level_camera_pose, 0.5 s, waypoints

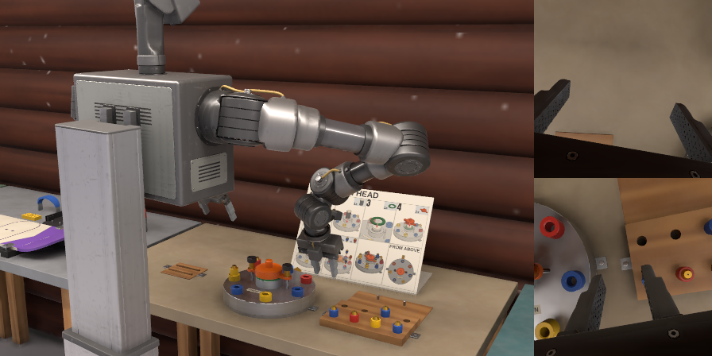R 155 648 1624, 20 90 38, 87 1 -49, 40. L -162 615 2050, 29 88 37, 79 0 -62, 110. Base. Camera 788, 0 23 97, 100 1 0
R539662656520590538587501451040 L459654762529588537579500438110 B500500500

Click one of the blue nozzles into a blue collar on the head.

R544678650529591531574500432040 L460654763
